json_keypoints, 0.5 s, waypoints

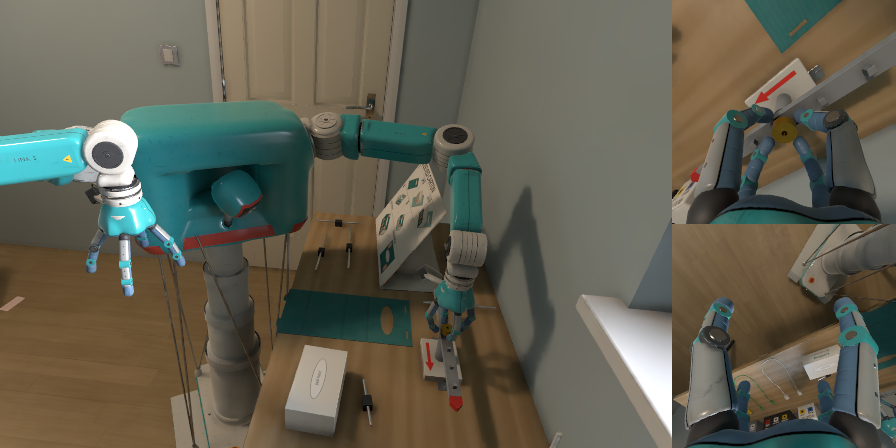R 338 -199 332, -1 0 -100, 20 98 0, 126, tips 0 -73 123, 72 0 123, 0 72 123, -72 0 123. L 475 407 110, -1 0 -100, -93 37 1, 36, tips 0 25 123, 25 0 123, 0 -25 123, -25 0 123. Base. Camera 1049 -148 780, -79 37 -49, 39 92 5
{"right": {"points": [338.7, -199.7, 451.5, 323.0, -271.0, 331.4, 352.5, -127.9, 331.6], "thumb": [0.0, -72.6, 123.2], "index": [72.4, 0.0, 123.3], "middle": [0.0, 72.4, 123.3], "ring": [-72.4, 0.0, 123.3]}, "left": {"points": [475.8, 407.2, 229.9, 448.8, 417.2, 110.1, 500.9, 396.6, 109.8], "thumb": [0.0, 24.8, 122.9], "index": [24.5, 0.0, 123.3], "middle": [0.0, -24.7, 122.7], "ring": [-24.8, 0.0, 123.0]}, "base": [0.0, 0.0, 0.000]}

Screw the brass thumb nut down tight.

{"right": {"points": [338.5, -199.5, 451.4, 323.0, -270.8, 331.4, 352.5, -127.7, 331.5]}, "left": {"points": [475.8, 407.8, 230.4, 452.6, 413.2, 110.6, 496.7, 401.3, 110.3], "thumb": [0.0, 18.0, 123.0], "index": [17.2, 0.0, 123.4], "middle": [0.0, -19.8, 122.7], "ring": [-18.6, 0.0, 123.0]}}
